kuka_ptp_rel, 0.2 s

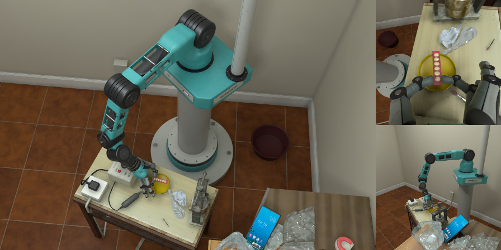R joints -8 86 81 -39 28 -15, 420 229 623, -36 51 -78, 80 60 2, 11, tips 0 -15 107, 19 75 116, 0 11 109, -19 76 116. Camera 840 884 2391, -34 -38 -86, -77 64 2

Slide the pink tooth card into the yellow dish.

PTP_REL {A1 0.00, A2 0.07, A3 -0.10, A4 -0.01, A5 0.03, A6 0.01}
GRIP(0.0)
